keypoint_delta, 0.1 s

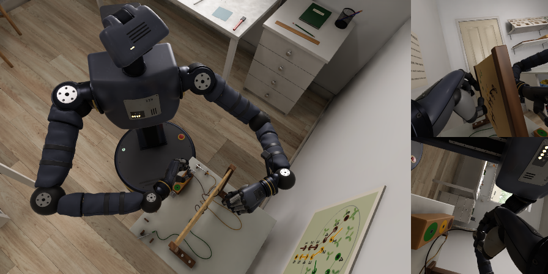R 26 945 325, 87 41 27, -25 -11 96, 0, tips 17 37 106, 20 52 108, 6 45 64, -10 42 58, -22 41 52. L 133 822 173, -81 57 -13, 42 72 55, 8, tips 18 -30 106, 18 -63 108, 6 -43 74, -10 -40 66, -21 -39 60. Base. Camera 1791, 8 89 44, 100 -9 0

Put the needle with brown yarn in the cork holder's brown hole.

R499509498502497504502495503t501503499i500497498m500500500r500500500l501499500 L500500500502503502498497497t500500500i500500500m500500500r500500500l500500500 B500500500
